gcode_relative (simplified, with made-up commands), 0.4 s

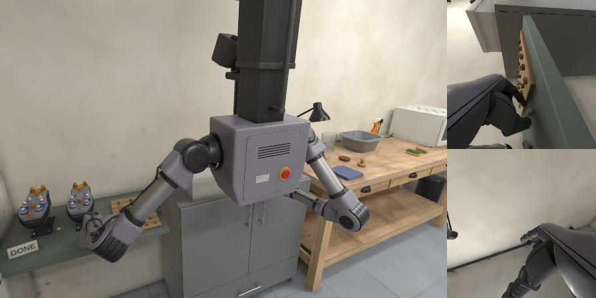R 237 -423 385, 2 -73 68, 82 40 41, 96, tips 15 -12 123, 26 105 124, 5 106 125, -16 106 122, -40 102 103. L 481 478 22, 80 17 -58, -33 92 -19, 10, tips 15 -29 124, 22 -64 126, 5 -43 74, -11 -40 66, -27 -38 60. Base. Camera -663 490 813, 83 -45 -34, -47 -88 3

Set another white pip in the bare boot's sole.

T2 G91 G1 X2.0 Y0.9 Z-7.0 A0.0 B0.0 C0.0 S10.4
